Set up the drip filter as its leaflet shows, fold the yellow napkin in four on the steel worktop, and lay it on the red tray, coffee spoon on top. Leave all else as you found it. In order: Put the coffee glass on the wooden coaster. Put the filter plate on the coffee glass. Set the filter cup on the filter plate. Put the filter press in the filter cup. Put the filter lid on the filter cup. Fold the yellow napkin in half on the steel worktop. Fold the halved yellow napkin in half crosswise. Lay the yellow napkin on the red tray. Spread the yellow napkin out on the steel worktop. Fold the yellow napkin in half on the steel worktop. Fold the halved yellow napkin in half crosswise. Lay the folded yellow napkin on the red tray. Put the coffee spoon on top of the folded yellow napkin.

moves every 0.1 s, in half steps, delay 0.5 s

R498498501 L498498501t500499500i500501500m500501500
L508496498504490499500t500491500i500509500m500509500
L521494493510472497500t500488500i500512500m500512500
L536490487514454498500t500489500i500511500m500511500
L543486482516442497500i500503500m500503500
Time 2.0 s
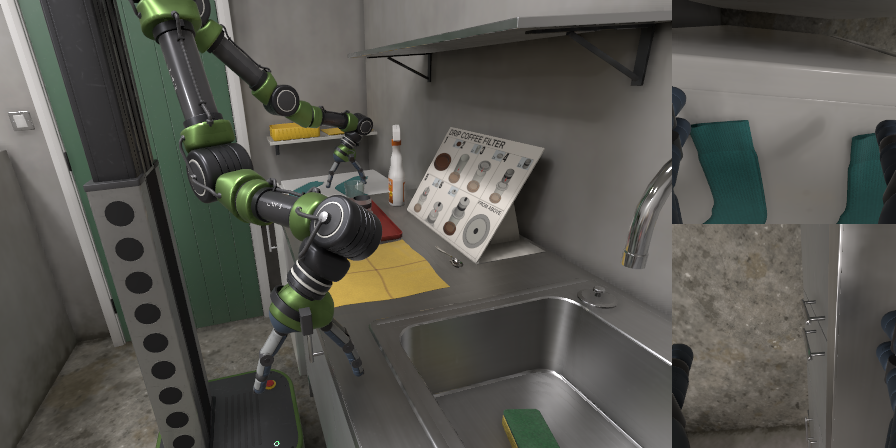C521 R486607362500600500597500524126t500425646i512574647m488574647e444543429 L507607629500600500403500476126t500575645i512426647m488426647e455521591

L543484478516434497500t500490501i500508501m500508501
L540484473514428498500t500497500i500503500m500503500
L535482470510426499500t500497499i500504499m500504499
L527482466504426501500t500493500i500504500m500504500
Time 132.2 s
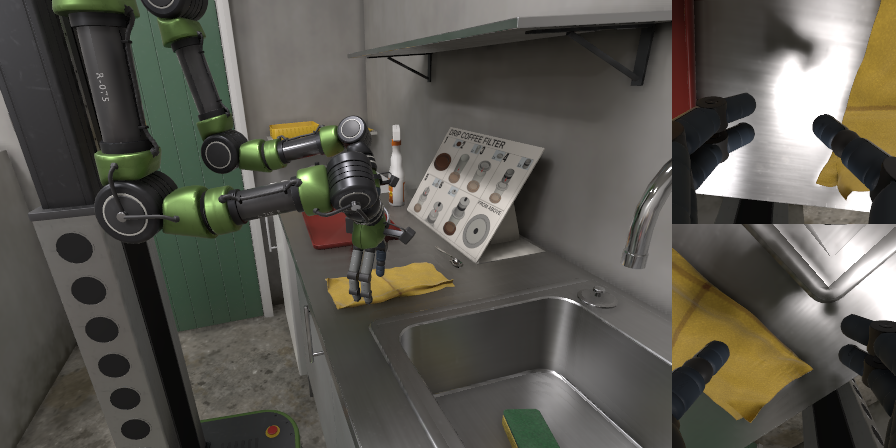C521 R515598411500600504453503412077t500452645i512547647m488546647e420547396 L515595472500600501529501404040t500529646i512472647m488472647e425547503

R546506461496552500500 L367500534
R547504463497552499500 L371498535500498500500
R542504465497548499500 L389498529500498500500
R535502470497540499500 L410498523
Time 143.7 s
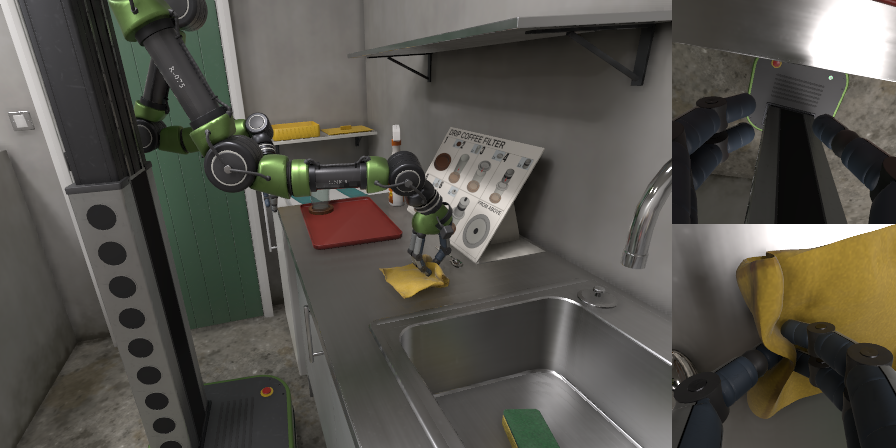C521 R549609444495600499404495474000t500493646i512507647m488507647e449541440 L448595534500600500532500405040t500529646i512472647m488472647e356537548

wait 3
R493482499501500497500
R486462497502500495500
R478436494502500490500
R474414494504500488500
R476398495505500485500
R481388497505500485500
R488384498504500483500
R497386499504500483500
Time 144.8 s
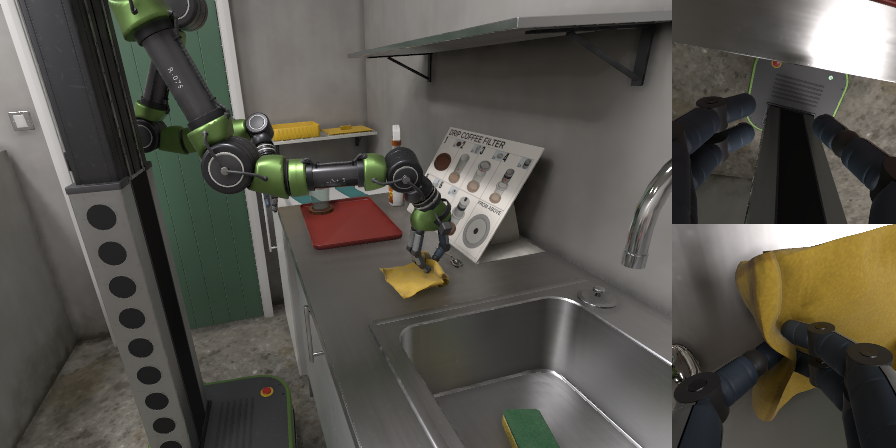C521 R548606444497600500404497474000t500493646i512507647m488507647e447542440 L448595534500600500532500405040t500529646i512472647m488472647e356537548

R503404501504500488500
R504426500502500490500
R503454501
hold
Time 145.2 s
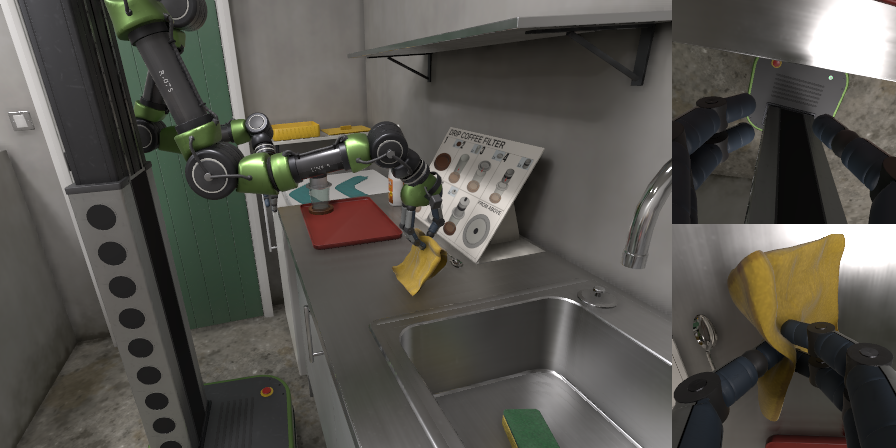C521 R545587443507600502404507474000t500493646i512507647m488507647e439545440 L448595534500600500532500405040t500529646i512472647m488472647e356537548

hold
hold
hold
hold
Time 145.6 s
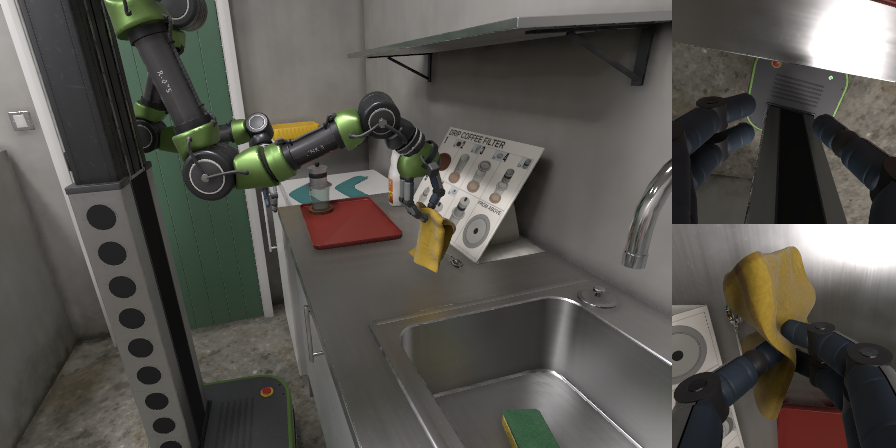C521 R546574443513599504404514474000t500493646i512507647m488507647e439545439 L448595534500600500532500405040t500529646i512472647m488472647e356537548

hold
hold
hold
hold
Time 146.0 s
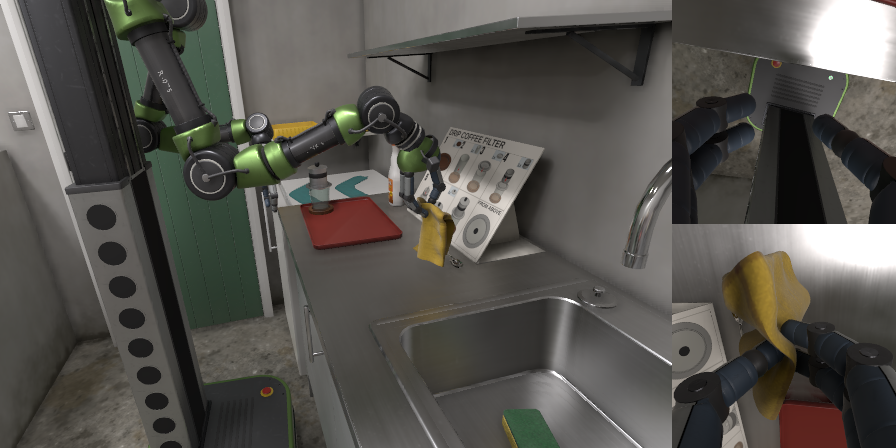C521 R546573443514599504404514474000t500493646i512507647m488507647e439545439 L448595534500600500532500405040t500529646i512472647m488472647e356537548

hold
hold
hold
hold
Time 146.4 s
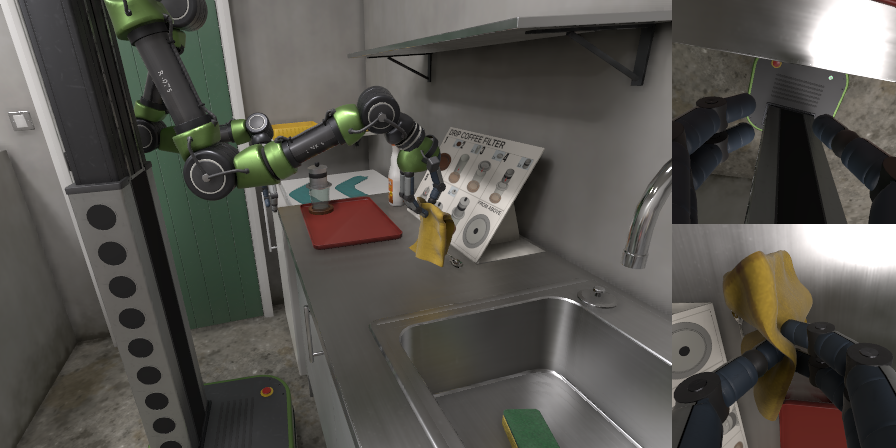C521 R546573443514599504404514474000t500493646i512507647m488507647e439545439 L448595534500600500532500405040t500529646i512472647m488472647e356537548

hold
hold
hold
hold
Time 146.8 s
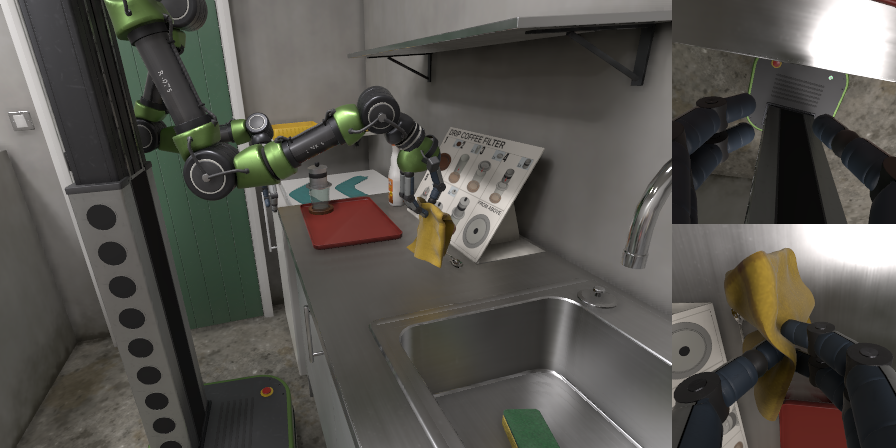C521 R546573443514599504404514474000t500493646i512507647m488507647e439545439 L448595534500600500532500405040t500529646i512472647m488472647e356537548

hold
hold
hold
R490516498501500493500
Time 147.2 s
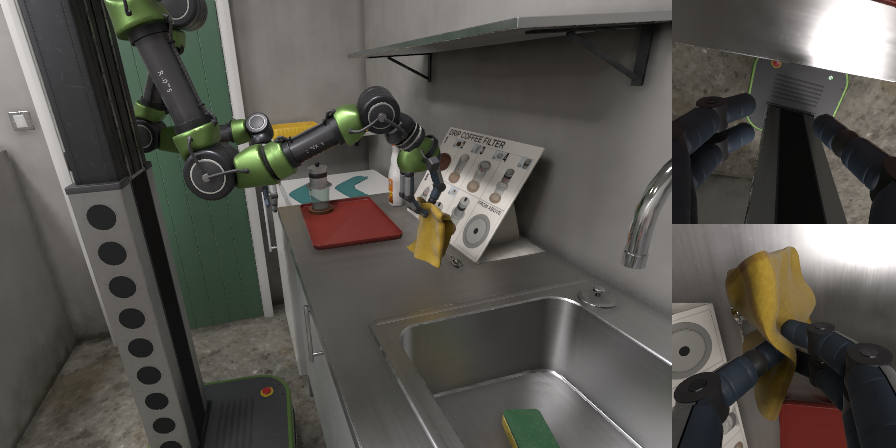C521 R546573443514599504404514474000t500493646i512507647m488507647e439545439 L448595534500600500532500405040t500529646i512472647m488472647e356537548

R482536492504502488500
R469560487507502480500
R458574483507500475500
R447580481506500474500
